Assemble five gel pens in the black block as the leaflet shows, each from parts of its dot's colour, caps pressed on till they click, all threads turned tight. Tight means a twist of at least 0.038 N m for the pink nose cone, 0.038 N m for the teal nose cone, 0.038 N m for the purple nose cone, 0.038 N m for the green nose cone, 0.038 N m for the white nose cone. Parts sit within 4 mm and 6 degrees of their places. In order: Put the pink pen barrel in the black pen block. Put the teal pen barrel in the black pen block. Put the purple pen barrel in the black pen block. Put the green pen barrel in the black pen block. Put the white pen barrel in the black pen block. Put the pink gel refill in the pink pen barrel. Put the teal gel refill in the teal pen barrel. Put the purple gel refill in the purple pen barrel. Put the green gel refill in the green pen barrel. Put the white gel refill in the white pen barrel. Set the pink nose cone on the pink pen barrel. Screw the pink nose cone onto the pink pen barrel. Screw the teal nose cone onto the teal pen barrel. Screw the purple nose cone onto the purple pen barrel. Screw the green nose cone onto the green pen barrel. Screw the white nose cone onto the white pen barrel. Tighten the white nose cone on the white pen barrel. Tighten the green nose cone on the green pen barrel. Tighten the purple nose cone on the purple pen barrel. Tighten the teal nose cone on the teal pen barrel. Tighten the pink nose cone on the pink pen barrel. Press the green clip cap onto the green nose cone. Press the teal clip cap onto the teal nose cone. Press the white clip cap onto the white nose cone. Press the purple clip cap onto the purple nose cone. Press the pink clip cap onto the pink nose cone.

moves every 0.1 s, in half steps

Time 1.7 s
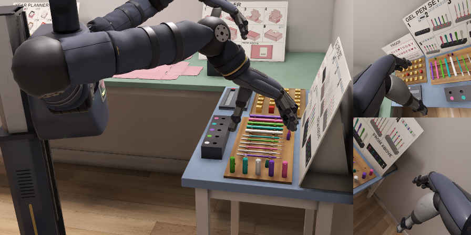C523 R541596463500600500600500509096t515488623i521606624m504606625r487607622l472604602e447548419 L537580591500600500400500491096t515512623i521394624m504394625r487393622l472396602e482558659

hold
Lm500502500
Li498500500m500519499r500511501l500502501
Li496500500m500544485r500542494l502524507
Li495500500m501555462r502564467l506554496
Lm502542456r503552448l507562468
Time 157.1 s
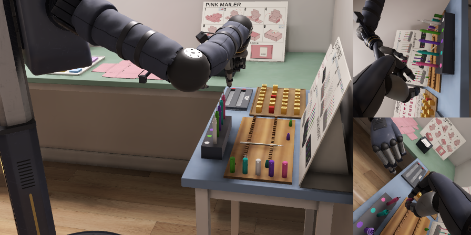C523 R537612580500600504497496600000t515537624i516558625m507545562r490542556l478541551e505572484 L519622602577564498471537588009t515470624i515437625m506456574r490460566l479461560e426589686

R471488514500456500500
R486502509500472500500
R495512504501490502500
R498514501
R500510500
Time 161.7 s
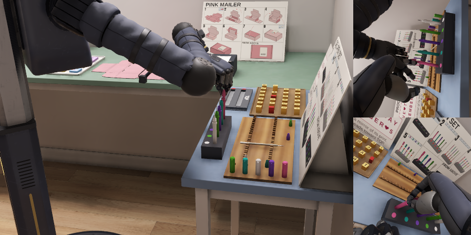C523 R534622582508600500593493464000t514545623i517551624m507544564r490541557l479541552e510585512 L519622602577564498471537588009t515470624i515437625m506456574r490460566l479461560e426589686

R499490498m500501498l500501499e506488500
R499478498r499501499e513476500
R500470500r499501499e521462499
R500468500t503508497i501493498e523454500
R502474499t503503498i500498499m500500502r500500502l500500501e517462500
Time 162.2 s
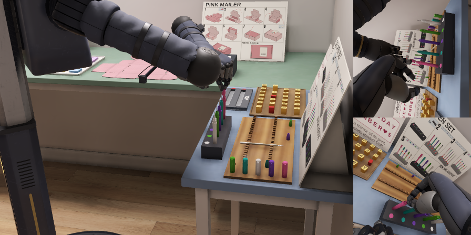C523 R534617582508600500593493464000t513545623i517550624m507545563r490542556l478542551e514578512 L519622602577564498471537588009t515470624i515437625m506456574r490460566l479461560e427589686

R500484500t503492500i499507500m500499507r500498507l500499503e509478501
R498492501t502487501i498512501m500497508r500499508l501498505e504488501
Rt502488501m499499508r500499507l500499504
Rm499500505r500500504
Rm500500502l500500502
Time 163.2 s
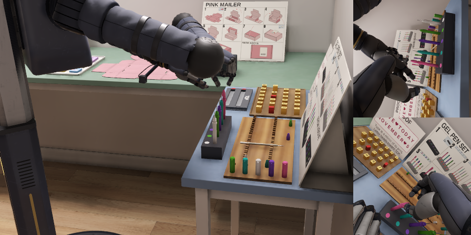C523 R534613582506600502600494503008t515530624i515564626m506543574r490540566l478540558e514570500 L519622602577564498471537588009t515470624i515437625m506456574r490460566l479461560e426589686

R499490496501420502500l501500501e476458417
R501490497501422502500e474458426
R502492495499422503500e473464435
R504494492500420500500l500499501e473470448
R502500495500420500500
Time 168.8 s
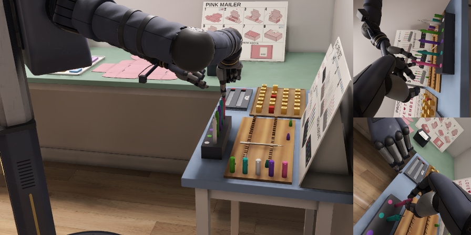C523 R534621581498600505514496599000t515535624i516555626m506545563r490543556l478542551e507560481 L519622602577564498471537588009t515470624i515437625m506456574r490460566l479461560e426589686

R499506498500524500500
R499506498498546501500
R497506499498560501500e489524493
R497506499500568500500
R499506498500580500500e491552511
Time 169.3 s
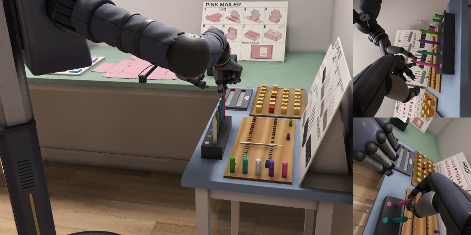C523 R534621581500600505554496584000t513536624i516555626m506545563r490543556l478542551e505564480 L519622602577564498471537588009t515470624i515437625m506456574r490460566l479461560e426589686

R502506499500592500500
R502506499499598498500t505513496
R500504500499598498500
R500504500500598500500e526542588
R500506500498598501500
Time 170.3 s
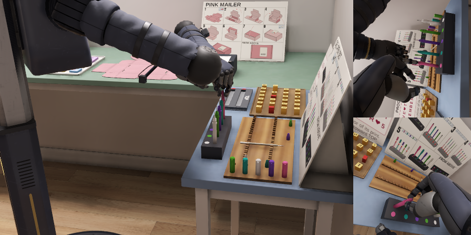C523 R533622581505600500586496449000t516535624i516555626m506545563r490543556l478542551e516575514 L519622602577564498471537588009t515470624i515437625m506456574r490460566l479461560e426589686

R502502499498578501500e541396575
R502500499498560501500e521434554
R501500497498526501500
hold
hold
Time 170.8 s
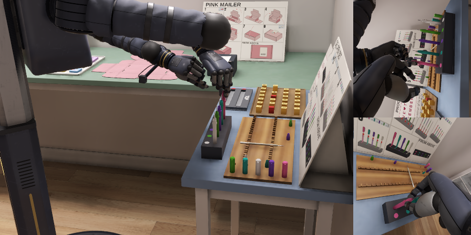C523 R534622581505600497559495420000t517535624i516555626m506545563r490543556l478542551e521561525 L519622602577564498471537588009t515470624i515437625m506456574r490460566l479461560e426589686

hold
Rt500512496i502488496
Rt500505498i501495498
Rt500499500i500500499
Rt501498500i500501500
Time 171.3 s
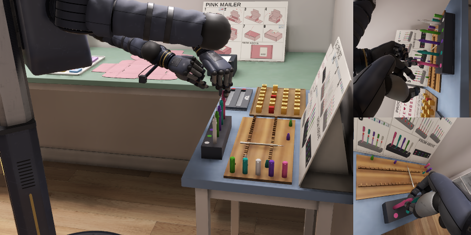C523 R534622581505600497559495420001t516534624i516556626m506545563r490543556l478542551e521561525 L519622602577564498471537588009t515470624i515437625m506456574r490460566l479461560e426589686

Rt501497500i500503500
Rt500496500i499504500
Rt499494500i499507500m500500502r500498502l500499501
Rt499497500i499506500m500500504r500498506l501498505
Rt499500500m500497506r500500505l500499503
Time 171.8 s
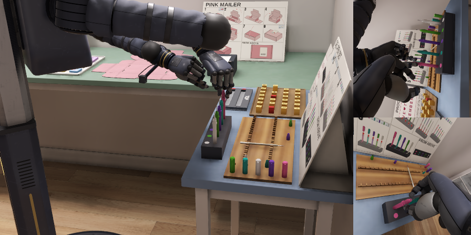C523 R534622581505600497559495420010t516528624i515563626m506545565r490541558l478541553e521561525 L519622602577564498471537588009t515470624i515437625m506456574r490460566l479461560e426589686

Ri500501500m500499507r500499503l501499505
R500498500500498500500t499501500m500501504r500500502l500499504
R500490500500476500500m500501504e504474488
R499476498501446502500r500500502l500499502e506452462
R506462481501428502500m500499503r500500502e500446426
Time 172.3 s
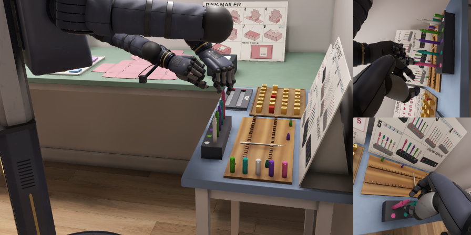C523 R534618580505600499579496439009t515530624i515564626m506544573r490541563l478539559e522555521 L519622602577564498471537588009t515470624i515437625m506456574r490460566l479461560e426589686

R514456455501422502500l501500501
R524470428499422503500r500500502
R531492411499422503500
R532512404501422502500r500500502
R530522403500422500500
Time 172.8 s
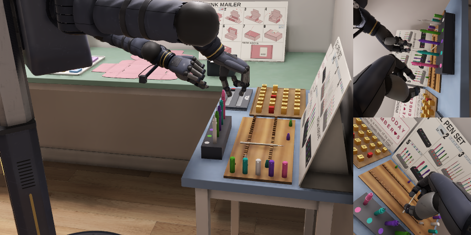C523 R541615562503600501600497501008t515530624i515564626m507543574r490540565l479539560e510547482 L519622602576564498471537588009t515470624i515437625m506456574r490460566l479461560e426589686

R528528410498426501500
R529532418498432501500
R529534420500446500500
R530540416502472499500
R531546411
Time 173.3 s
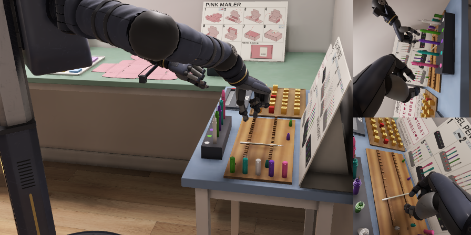C523 R549625536502600501585497553008t515530624i515564626m507543574r490541566l479539560e488547460 L519622602577564498471537588009t515470624i515437625m506456574r490460566l479461560e426589686

R531550411
R529552418
R526550428
R520544442
R512536462
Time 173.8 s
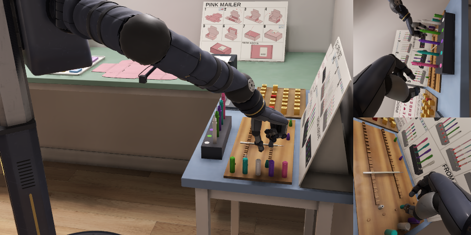C523 R556638516502600501585497553008t515530624i515564626m507543574r490541566l479539560e484548457 L519622602577564498471537588009t515470624i515437625m506456574r490460566l479461560e426589686

R507526478
R504518492
R500514500
R498512501
R500508500
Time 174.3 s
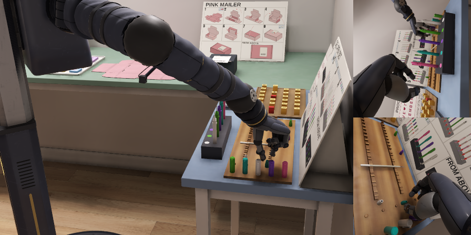C523 R557643515502600501585497553008t515530624i515564626m507543574r490541566l479539560e486549458 L519622602577564498471537588009t515470624i515437625m506456574r490460566l479461560e426589686

hold
hold
R497508499
R496518499e510500505
R496522501e513498508
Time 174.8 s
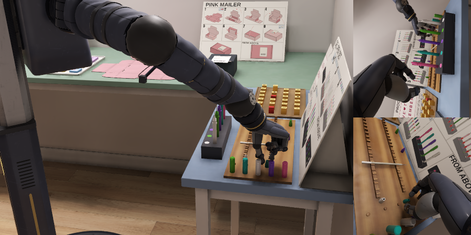C523 R556646515502600501585497553008t515530624i515564626m507543574r490541566l479539560e487549459 L519622602577564498471537588009t515470624i515437625m506456574r490460566l479461560e426589686

R501520502
R500518500
R500512500
hold
hold
hold
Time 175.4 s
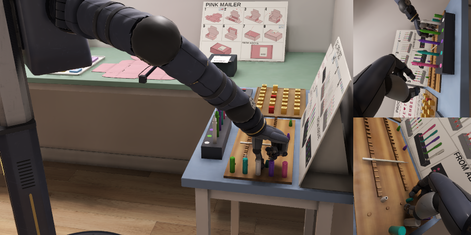C523 R556649515502600501585497553009t515530624i515564626m507543574r490541566l479539560e489550461 L519622602577564498471537588009t515470624i515437625m506456574r490460566l479461560e426589686

Rt500505500i501494500
hold
Rt500505500i501494500
Rt500505500i500494500
Rt500505500i500494500
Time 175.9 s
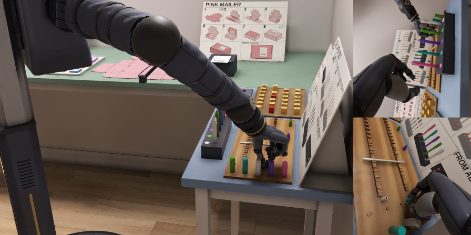C523 R556649515502600501585497553001t515534625i516558626m507543574r490541566l479539560e489550461 L519622602577564498471537588009t515470624i515437625m506456574r490460566l479461560e426589686

Rt500502499i500497499
Rt500506498i501493497m500500498r500500498l500500499
Rt501509497i502491496m500500497r500500497l500500497
Rt501509497m500500497l501500497
Rt501511497m500500497r500500497
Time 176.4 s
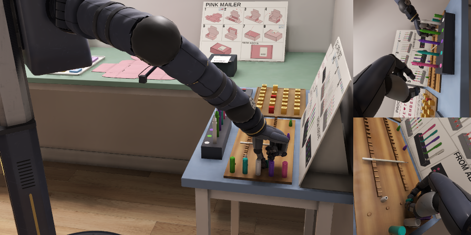C523 R556649515502600501585497553000t515535624i517556625m507543571r491540563l479539557e489550461 L519622602577564498471537588009t515470624i515437625m506456574r490460566l479461560e426589686

Ri501492497m500500497r500500497l501501497
Rt501510497i501491497m500500497
Rt500509497m500500497r499500497
R498496501501494502500m500500497r499500497l500500498
R498488501501484502500
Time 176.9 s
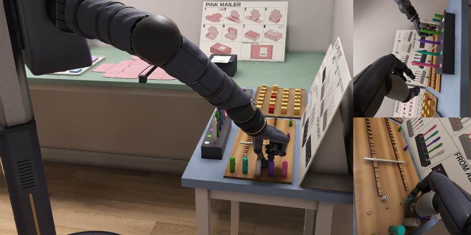C523 R556648515502600502583498556000t515536624i516556626m507543567r490540559l479540553e489549461 L519622602577564498471537588009t515470624i515437625m506456574r490460566l479461560e426589686

R499482503500478500500m500500497r500501497l500500498
R496474512499474498500
R487458530499468498500
R477448548500464500500t501509498m500501498r500501499l500501499
R471446563500464500500
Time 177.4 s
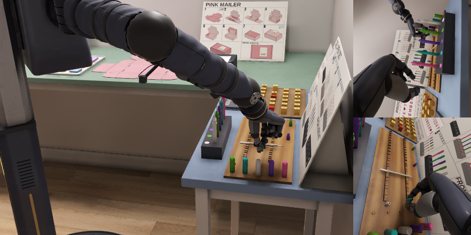C523 R553638522502600502564497577000t515536624i516556626m507544564r490542557l479541552e487547459 L519622602577564498471537588009t515470624i515437625m506456574r490460566l479461560e426589686

R470448572500464500500
R469452574501462502500t501509497m500501499r499501499l500501499
R467454575503462501500
R467454575502464499500
R467456575500464500500
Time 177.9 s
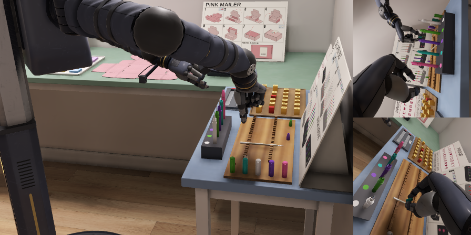C523 R544625543502600503534497594000t515536624i516556626m507545562r489542556l478542551e490545461 L519622602577564498471537588009t515470624i515437625m506456574r490460566l479461560e426589686

R467458577501464502500
R467458577501464502500
R466460578500464500500
R467464575500464500500
R471468569503464501500
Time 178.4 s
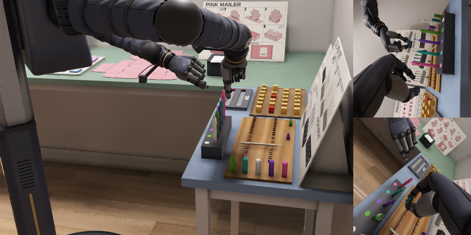C523 R535615562500600503503497600000t515536624i516556626m507545562r489542556l478542551e501543471 L519622602577564498471537588009t515470624i515437625m506456574r490460566l479461560e426589686

R475474557503464501500
R482486540500464500500
R489498523500470500500
R496508508
R500512500
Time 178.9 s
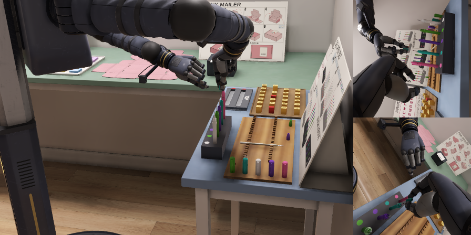C523 R531612572499600504476496597000t515536624i516556626m507545562r489542556l478542551e507544479 L519622602576564498471537588009t515470624i515437625m506456574r490460566l479461560e426589686

R499512498
R500508500
hold
hold
hold
hold
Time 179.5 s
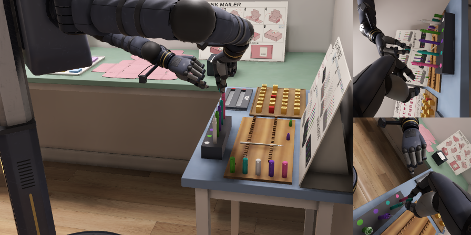C523 R531614572499600504476496597000t515536624i516556626m507545562r489542556l478542551e507544479 L519622602577564498471537588009t515470624i515437625m506456574r490460566l479461560e426589686

R499502498501500502500t502511496i502489496r500501500
R499504498t502513496i502487495
R499510498i502486495
R497514499502500499500
R498520501
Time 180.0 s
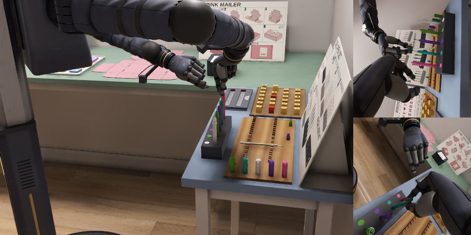C523 R531616571498600505476495597000t515536624i516556626m507545562r490543556l478542550e507545479 L519622602577564498471537588009t515470624i515437625m506456574r490460566l479461560e426589686

R500522500
R500522500
R500516500
R500510500
R500508500
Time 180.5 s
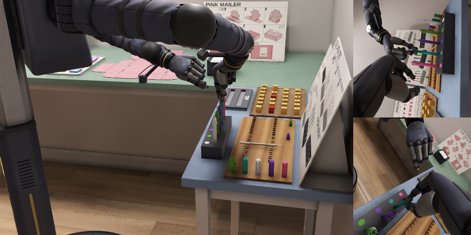C523 R531621571499600505476495597000t515536624i516556626m507545562r490543556l478542550e508547480 L519622602577564498471537588009t515470624i515437625m506456574r490460566l479461560e426589686

R500506500
R500504500500504500500
R500506500498522501500
R499506498498542501500e490482484
R499504498500552500500
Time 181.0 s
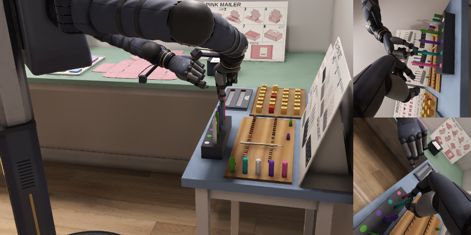C523 R531622571500600504497496600000t515536624i516556626m507545562r490543556l478542550e507546478 L519622602577564498471537588009t515470624i515437625m506456574r490460566l479461560e426589686

R499504498500552500500
R498502501500550500500
R498502501500550500500e492504488
R498500501500550500500
R500500500500550500500
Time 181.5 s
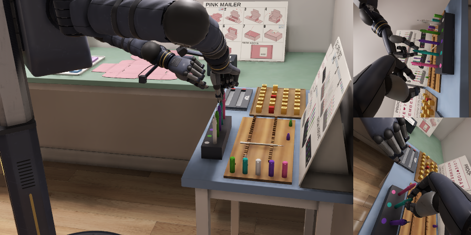C523 R531622571501600504543496590000t515536624i516556626m507545562r490543556l478542550e504545475 L519622602577564498471537588009t515470624i515437625m506456574r490460566l479461560e427590687

R502502499500552500500
R502502499500564500500
R500502500500578500500
R500502500500588500500e532524548
R503502501498594501500
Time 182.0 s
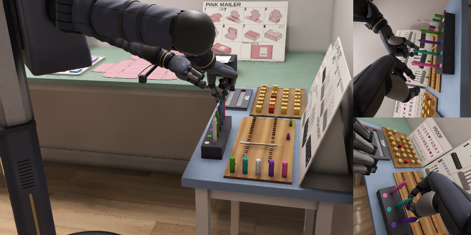C523 R531622571503600503591496541000t515536624i516556626m507545562r490543556l478542550e507551480 L519622602577564498471537588009t515470624i515437625m506456574r490460566l479461560e427589686

R503502501498596501500
R500502500498596501500e545526594
R497502499496596499500
R497502499496596501500
R498502501496572501500
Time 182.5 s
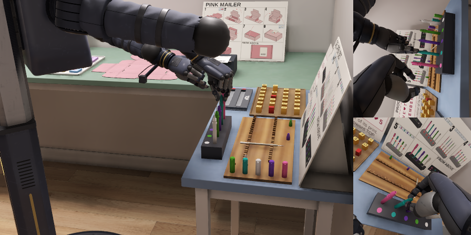C523 R531622571504600500590496456000t515536624i516556626m507545562r490543556l478542550e518559503 L519622602577564498471537588009t515470624i515437625m506456574r490460566l479461560e427589686

R497502499496532501500
R497500499498508501500
Re502494506
hold
hold
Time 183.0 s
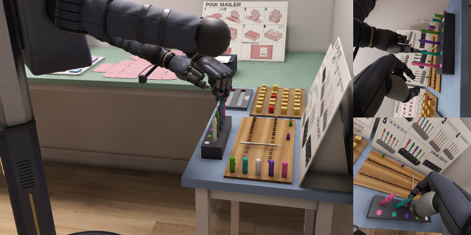C523 R531622571504600498586496449000t515536624i516556626m507545562r490543556l478542550e519560507 L519622602577564498471537588009t515470624i515437625m506456574r490460566l479461560e426589686

R500502500
Rt501513496i502487496
Rt500506498i501494498
Rt500499500i500500499
Rt500498500i500501500
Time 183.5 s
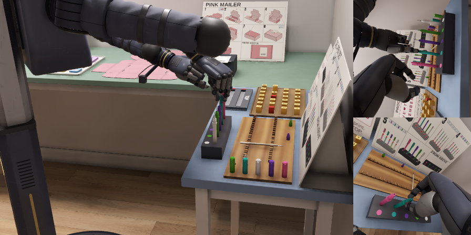C523 R531622571504600498586496449001t515535624i516557626m507545562r490543556l478542550e519560507 L519622602577564498471537588009t515470624i515437625m506456574r490460566l479461560e426589686

Rt500497500i500503500
Rt500496500i499504500
Rt500495500i499507500m500499503r500498502l500499502
Rt500497500i499505500m500500504r500499504l500499503
Rt500499500m500499508r500498507l501498506
